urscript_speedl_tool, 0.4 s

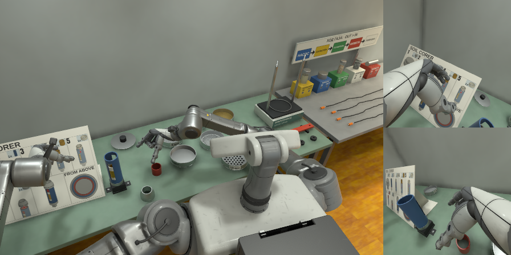R -185 811 827, -58 69 -43, -60 0 80, 67, tips 9 -6 134, 16 107 136, 6 47 80, -11 44 71. L -440 679 681, 32 67 67, 91 0 -43, 62, tips 12 -12 134, 25 -90 136, 7 -90 135, -11 -43 71. Base. Camera 1711, 1 63 77, 100 -1 0

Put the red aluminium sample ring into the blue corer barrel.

speedl(in_tool([-0.195, -0.024, -0.029, -0.05, -0.04, 0.03]), a=5) # right
rq_move(91) # right
set_thumb([0.000, 0.000, 0.000]) # right
set_index([0.000, 0.000, 0.000]) # right
set_middle([0.000, 0.000, 0.000]) # right
set_ring([0.000, 0.000, 0.000]) # right
speedl(in_tool([0.000, 0.000, 0.000, 0.00, 0.00, 0.00]), a=5) # left
rq_move(102) # left
set_thumb([0.000, 0.000, 0.000]) # left
set_index([0.000, 0.000, 0.000]) # left
set_middle([0.000, 0.000, 0.000]) # left
set_ring([0.000, 0.000, 0.000]) # left
set_base([0.000, 0.000, 0.000])
